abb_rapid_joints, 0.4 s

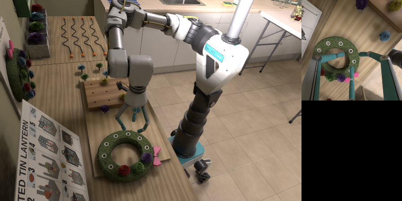R joints 108 16 -100 88 -77 84 76, 502 68 108, 1 1 -100, -99 10 -1, 55, tips 0 -34 199, 29 17 199, -29 17 199. Torso joints 316. Camera 790 522 772, -45 -57 -68, -85 50 14
MoveAbsJ [107.6,16.0,-100.3,88.1,-76.9,83.8,76.1], vmax, fine, tool0;
g_MoveTo 54.9;
Set_thumb [0.0,-34.1,199.3];
Set_index [29.1,16.8,199.0];
Set_middle [-29.2,17.1,199.2];
Set_torso [315.7];

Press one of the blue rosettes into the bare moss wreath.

MoveAbsJ [109.1,30.3,-101.1,107.5,-78.4,83.6,83.8], vmax, fine, tool0;
g_MoveTo 54.6;
Set_thumb [0.0,-33.4,199.3];
Set_index [29.1,17.0,198.9];
Set_middle [-29.4,17.1,199.2];
